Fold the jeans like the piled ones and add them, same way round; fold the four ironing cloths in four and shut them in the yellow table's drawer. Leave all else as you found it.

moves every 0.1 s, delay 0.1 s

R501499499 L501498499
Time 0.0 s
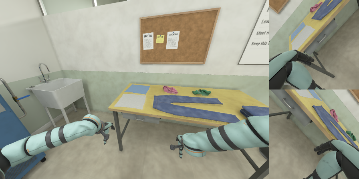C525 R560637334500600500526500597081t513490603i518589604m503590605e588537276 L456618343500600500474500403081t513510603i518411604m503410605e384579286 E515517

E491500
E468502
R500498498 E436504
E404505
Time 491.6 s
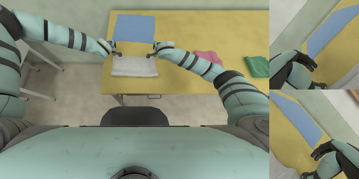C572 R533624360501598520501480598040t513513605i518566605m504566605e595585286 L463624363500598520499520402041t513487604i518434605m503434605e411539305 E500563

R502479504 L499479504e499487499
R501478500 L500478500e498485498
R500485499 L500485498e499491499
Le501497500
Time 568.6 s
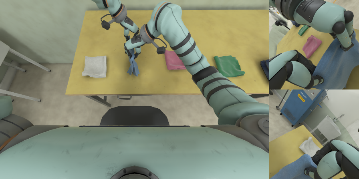C572 R493590321488599500401488500000t513524603i517535603m504535604e575588294 L492590344489599500401489500000t513472605i518460605m503461605e438501301 E500563

R479499499500500509500e482515492 L479500499500500510500e500497498
R479501499500500509500 L478500499500500511500e500498499
R478503499500500510500 L478502499500500511500
R479506498500501511500 L479506498500500511500e501502501
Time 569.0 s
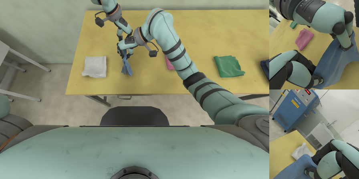C572 R483591321474597499403474499000t513524603i517535603m504535604e567594290 L482591344474596500404474500000t513472605i518460605m503461605e437499299 E500563

R484511498501501512500e490519482 L484511499500500512500e506506504
R490515499501500513500e500517481 L490515499500500512500e514509506
R503517499500500511500 L503517499500500511500e520514508
R516517499500500508500 L516517499500500509500e523518509
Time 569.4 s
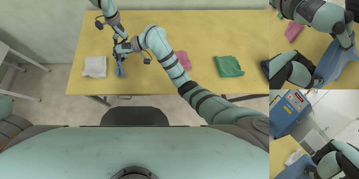C572 R477597321457590500410457500000t513524603i517535603m504535604e563602283 L476597344457590500410457500000t513473605i518460605m503461605e440500300 E500563

R521517499500500507500 L521517499500500507500e523519508
R521517499500500506500 L522516499501500506500e522521508
R521516498500500505500 L521516498501500505500e522520506
R521515498500500505500 L521516498501500505500e520522506
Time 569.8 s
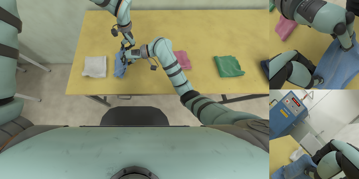C572 R485605321448585500415448500000t513523603i517535603m504535604e567608273 L484605344448585500415448500000t513473605i518461605m503461605e449508304 E500563

R521515499500500505500e505503489 L521514499500501505500e519524505
R521516499500500505500e510508486 L520515499500500505500e519526504
R520515499500500505500 L520515500501500505500e518525502
R519514499500500504500 L519515500501500504500e518528503
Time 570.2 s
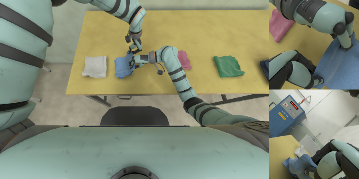C572 R494612321441581500419441500000t513523603i517535603m504535604e572612265 L494612344441581500419441500000t513473605i518461605m503461605e459517306 E500563

R518514499500500504500 L518514499500500504500e517527500
R518514499500500504500 L517513498500501504500e517528499
R518512498500500504500 L517512498501501503500e516528499
R517510499500500503500 L517511499501500503500e515529497
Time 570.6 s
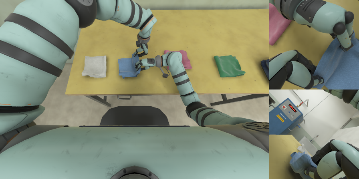C572 R502618321436577500423436500000t513523603i517535603m504535604e575614259 L502618344436577500423436501000t513473605i518461605m503461605e466529306 E500563

R516510499 L517509499e515529496
R516508499500500501500 L516508499500500501500e515527494
R516506499 L515506499e515526493
R514504499 L513504499501501501500e513524492
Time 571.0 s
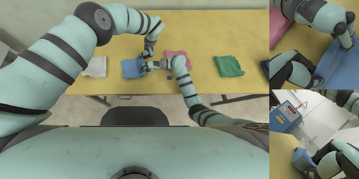C572 R510623321434575499425434500000t513523603i517535603m504535604e578614256 L510623344433575499425433500000t513473605i518461605m503461605e473540304 E500563

R508502499500500500500 L507501499
hold
hold
hold
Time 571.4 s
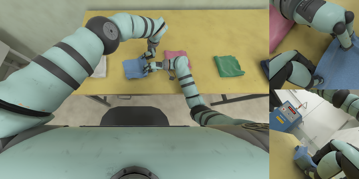C572 R513624321433574499426433500000t513523603i517535603m504535604e580614255 L513624345433574500426433500000t513473605i518461605m503461605e476546302 E500563

R499498499t503528488i498486491m501494495 L498498499500499497500t504467484i497519489m501508495
R499497499t501516496i500500499m500506500 L497497499500499494500t501482493i499504497m500497499
R499497499t500501501i501520504m500517502 L496496499500499493500t500501499i500486502m500486501
R499497499t500495501i501525503m500519501 L497496499500500492500t500508499i500485500m500482500
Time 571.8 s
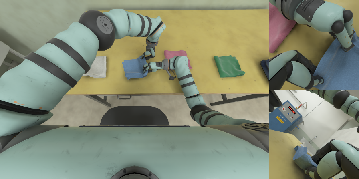C572 R513624321433575499425433500001t513525603i518538603m503539604e580614255 L512624345437578500422437499001t513472605i518459605m504458605e473544303 E500563

R499497499t500491501i499523501m500516500 L497497498500500493500t499512500i499480500m500485500
R499497499t500493501i499512499m500512500 L497497498500500493500t499510501i500487500m500489500
R499497499i500503499 L497497499500500493500t500504500i500493500m500495500
R499497499m500503501 L498498498499500493500t500501500i500499500m500498500
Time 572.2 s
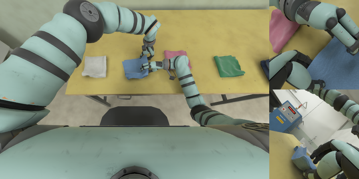C572 R513623321433575499425433500028t513519604i517561605m503558605e580614255 L512624345446584500416446499028t512481604i518440605m503441605e466540306 E500563

R499497499 L497498498499500493500i500501500
R500497499 L498497499500500493500
R506496499 L504497499500500493500
R513495499 L511497499500500493500
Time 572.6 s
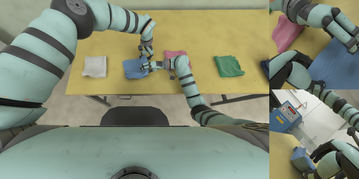C572 R514623321433575499425433500029t513518605i518560605m503560606e581614255 L513623345455589499411455500029t513481604i518440605m503440605e460539308 E500563

R518496499 L516497499500500493500
R519496499 L517497499500500493500
R516492499 L514492499500500493500
R511486499 L510486498501500493500
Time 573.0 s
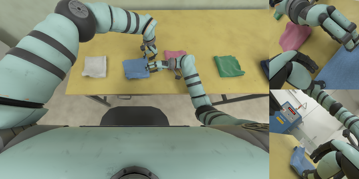C572 R521621321433575499425433500029t513519605i518560605m503560606e585612254 L520622345465594499406465500029t513481604i518440605m503440605e460541308 E500563

R505479499 L503479498501500493500
R499475499 L497476499500500494500
R498483499 L497484499499500496500
L498494498
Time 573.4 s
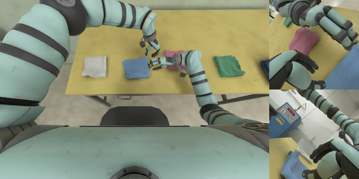C572 R524613321434575500425434500029t513519605i518560605m503560606e590610256 L522614345474596500404474500029t513481604i518440605m503440605e456537310 E500563

hold
hold
L499499499
hold
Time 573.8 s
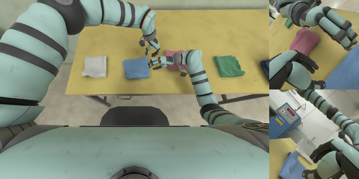C572 R524613321433575499425433500029t513519605i518560605m503560606e590609256 L521614345474597499403474500029t513481604i518440605m503440605e455536310 E500563

R498499499
hold
hold
R499498499
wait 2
B498499500
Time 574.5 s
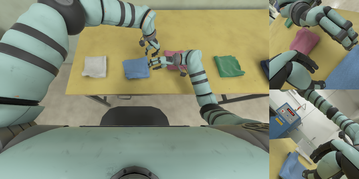C572 R523613321433575499425433500029t513519605i518560605m503560606e590610256 L522614345474597499403474500029t513481604i518440605m503440605e455537310 E500563

B491496500
B482492500
B472488500
B463485500
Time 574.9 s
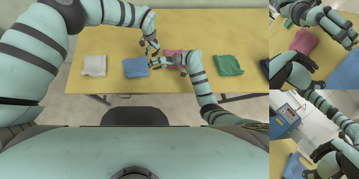C572 R524613320434575499425434500029t513519605i518560605m503560606e591609254 L522615344474597499403474500029t513481604i518440605m503440605e456536308 E500563

B456482500
B450479501
R499499500 B445477501
B442476500
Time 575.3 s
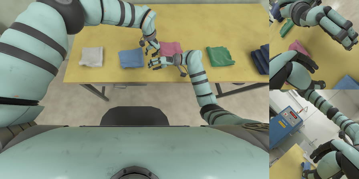C572 R524612320433575499425433500029t513519605i518560605m503560606e590610255 L522614344474597499403474500029t513481604i518440605m503440605e455536309 E500563

B440475500
B439474500
B440475500
B443476500
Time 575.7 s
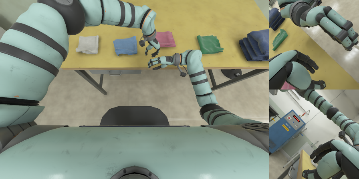C572 R523613321433575499425433500029t513519605i518560605m503560606e590610256 L522614345474597499403474500029t513481604i518440605m503440605e455537310 E500563

B448478501
B453480501
B460483500
B468487500
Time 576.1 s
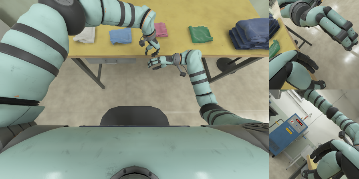C572 R523613322433575499425433500029t513519605i518560605m503560606e589610257 L521614345474597499403474500029t513481604i518440605m503440605e454537311 E500563

B476490500
R498499501500500500500 B485494500
hold
hold
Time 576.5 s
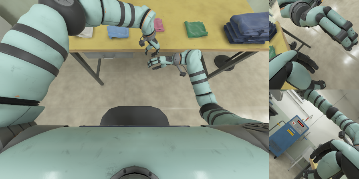C572 R523612322433574500426433500029t513519605i518560605m503560606e589610258 L521614346474597499403474500029t513481604i518440605m503440605e454537311 E500563

R499499501m500501500 L497500501t500501500i500499500m500499500 B500500500
R504497498500504498500t500494500i500505501m500506500 L493498498500499497500i500498500
R508495495500508497500t500489500i500510501m500511500 L488496494501498494500
R509495496500509496500i500510500 L483496494501497493500t500501500m500499500
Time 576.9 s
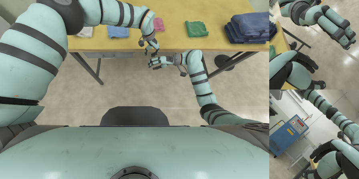C572 R524612321434575501425434502030t513518605i518561605m503561606e591610254 L520615344476597499403476499030t513482604i518440605m503439605e453536309 E500563

R509497498499510496500 L480498497500497493500
R509497500499511496500 L480499499500497492500
R509497500499511496500 L479500498500497492500
R510496499499512496500 L479499497501496492500
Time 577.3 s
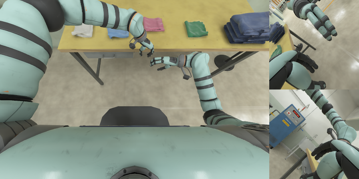C572 R529611321440579510422439515050t513508605i518570605m503570606e593610249 L513614344487599499401487494032t512483604i518438605m503438605e439536311 E500563

R511495498499512495500 L478499496501495492500
R511495499499512495500 L477499496501495491500
R510496500498513496500 L477500497501494491500
R509496500498513495500e500502490 L476500498501493491500
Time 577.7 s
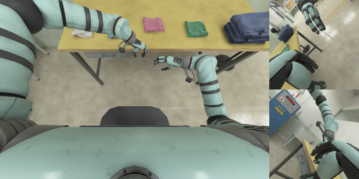C572 R534610322448583519422445530050t513508605i518571605m503571606e596610243 L504614343500600500401500487032t512483604i518438605m503438605e424537310 E500563

R509496500498513495500 L474500498502493491500
R508496500498514495500 L474501498502492490500
R507496500497514495500 L473502498502491490500
R507496502497513495500 L473503498502489491500
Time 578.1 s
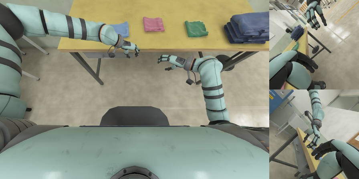C572 R539609322459588526427452548050t513508605i518571605m503571606e597610238 L494615342515599504404515476032t512483604i518438605m503438605e410539305 E500563

R506496503497513495500 L474504498503488491500
R506496504497513495500 L476506498504488491500
R505496504496512496500e494503506 L478506498504487492500
R505497505496511497500 L479507498504486493500e490500493
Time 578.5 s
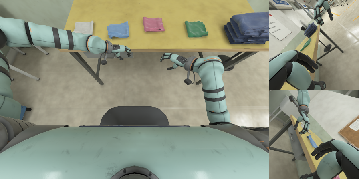C572 R542608324472592528435460565050t513508605i518571605m503571606e597610238 L482617342527595513413530461032t512483604i518438605m503438605e398541299 E500563

R505497506496510497500 L480508499504486493500
R504497505496510496500 L480509499505486494500
R503497505497510497500 L481509498505486494500
R503497506497509498500 L482510498505486494500
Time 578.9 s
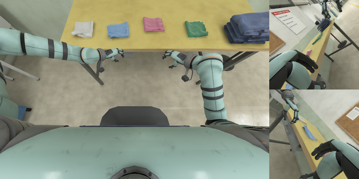C572 R545608327481595526445468577050t513508605i518571605m503571606e594611242 L474621343533591525427542446032t512483604i518438605m503438605e393542295 E500563

R503497506496509497500 L483510499506486494500
R502497506496509497500 L483510500506486495500e493521491
R502497507496509498500 L484510499506486495500e494520491
R502497507496510499500 L485510499507486495500e495523490
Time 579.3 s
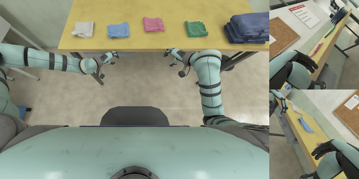C572 R546607330488597523455474586050t513508605i518571605m503571606e593611247 L465626343534585540444552435032t512483604i518438605m503438605e388551290 E500563

R500497506497510498500 L485510499507486495500e496524490
R499497505497509498500 L485509499508487495500e497525490
R497497506497509499500 L487508500508487496500e499525490
R495497506497509499500 L489507500508487497500e501525491
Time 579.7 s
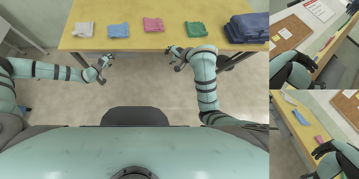C572 R547607333493598519468480593050t513508605i518571605m503571606e589611253 L458631343530578555463563432032t512483604i518438605m503438605e386561285 E500563

R494497505497508499500 L489507500509488498500e503525492
R493498505498508500500 L489506502509488498500
R492497505498508500500 L491505502509488498500
R492497505498508499500 L492505502509489498500
